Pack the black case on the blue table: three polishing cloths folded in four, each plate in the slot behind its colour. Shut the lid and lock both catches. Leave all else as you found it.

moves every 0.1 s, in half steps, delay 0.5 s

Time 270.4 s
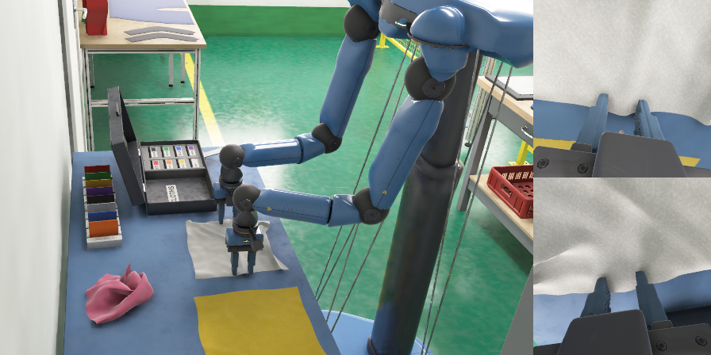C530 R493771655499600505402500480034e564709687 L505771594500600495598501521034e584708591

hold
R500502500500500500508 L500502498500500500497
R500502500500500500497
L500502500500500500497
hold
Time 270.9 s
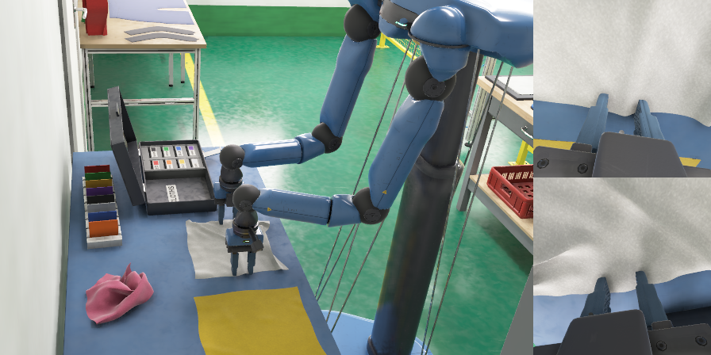C530 R492771655499600505402500480034e565709687 L505771594500600495598501521034e584708591

R500502500500500498508 L500502500498500500497
hold
R500502500500500500497 L500502500500500500497
hold
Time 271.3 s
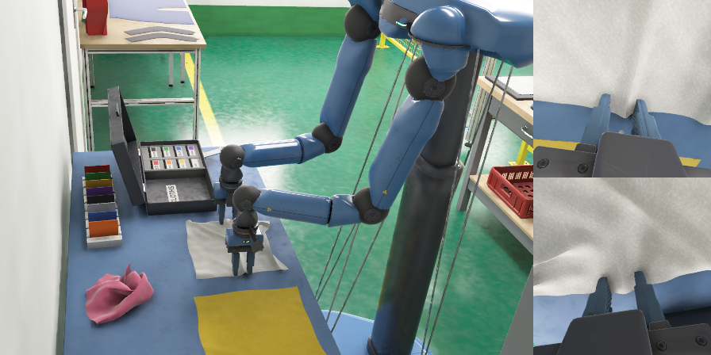C530 R492771655499600505402500480032e565709687 L505771594500600496598500521026e584708591

L500502500500500500497
hold
R502502502500500500497 L500502498500500500497
hold
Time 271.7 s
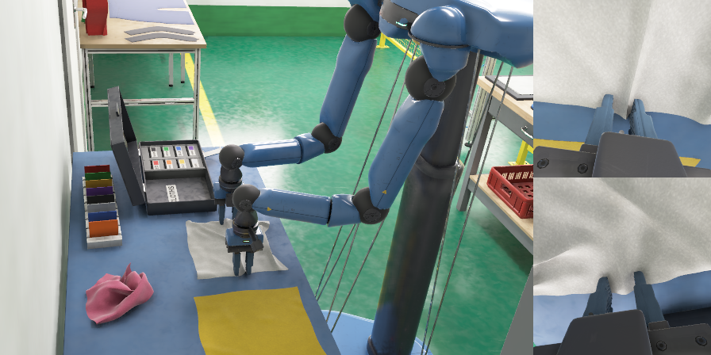C530 R492771655499600505402500480030e564709687 L505771594501600495598500521020e584708591

R500502500500500500497 L500502500500500500497
R500502500
R500502500502500498497 L500502500498500500497
hold
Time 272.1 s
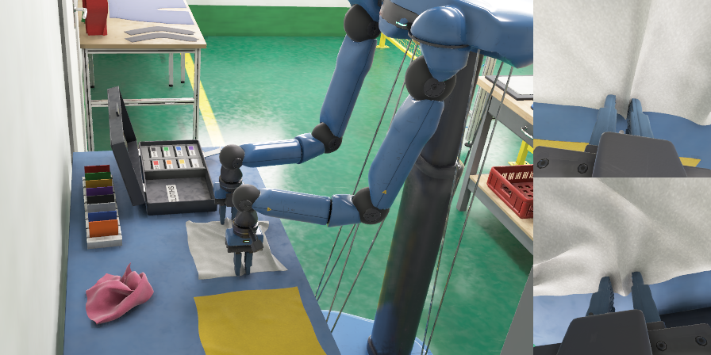C530 R492771655499600505402500480023e564709687 L505771594501600495598500521014e584708591

R500502500500500500497 L500502500500500500497
hold
R502502500500500500497
hold
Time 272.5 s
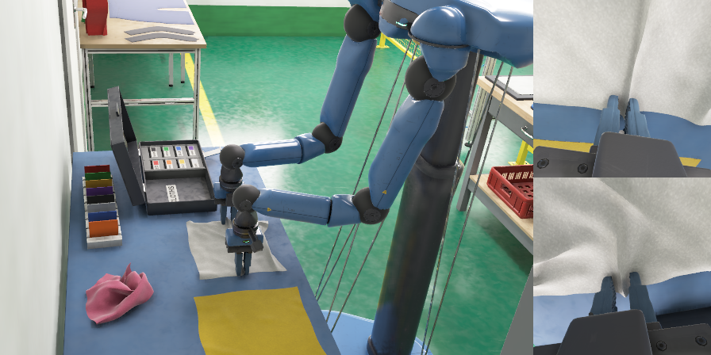C530 R493771655499600505402500480017e565709687 L505771594501600495598500521007e584708591

R500502500500500500497
hold
R500502502500500500497
hold
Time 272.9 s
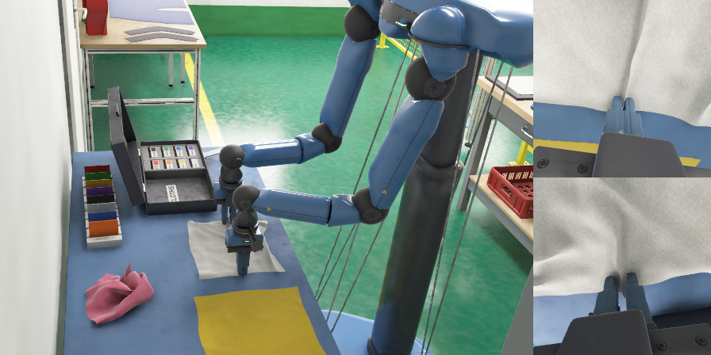C530 R492771655499600505402500480011e564709687 L505771594501600495598500521002e584708591

hold
hold
hold
R500502500500500498508
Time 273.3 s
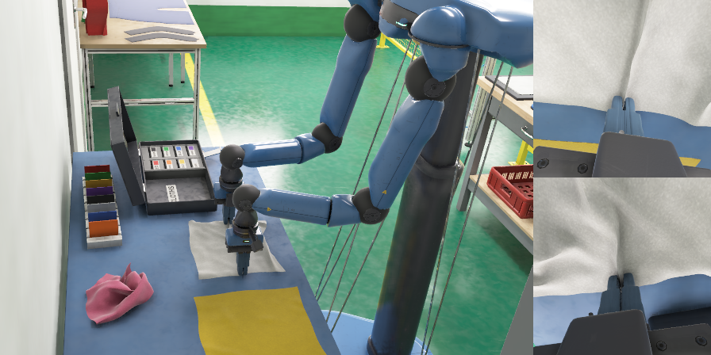C530 R492771655499600505402500480002e565709687 L505771594501600495598500521002e584708591

hold
hold
hold
hold
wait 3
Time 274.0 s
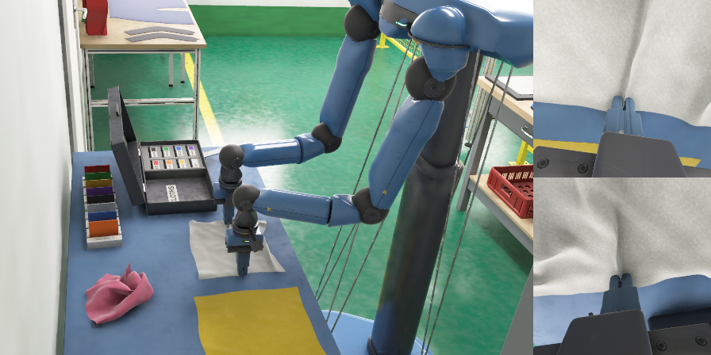C530 R492771655500600505402501480002e564709687 L505771594501600495598500521002e584708591

R502502500502500500505 L500502500500500500497
R500500500 L500500500
R500488500499500504500 L500488498500500502500
R500472498497500505500 L501470496501500506505
R503454495494500507500 L503454495502500511500
R502440492493500511500 L504442493501500513500
R503438495493500511500 L504438493501500513500
R503440495493500511500 L502440492501502513500
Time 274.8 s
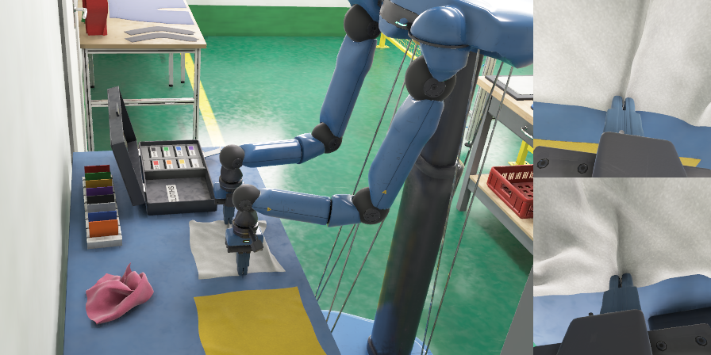C530 R493771655499600505402500480002e564709687 L505771594501600495598500521002e584708591

R505442489493500513500 L500442490501502513500
R509446486493502513500 L502446484501504513500
R518450477495508513500 L502452474501510515500
R526456469495512513500 L501456467501512515500
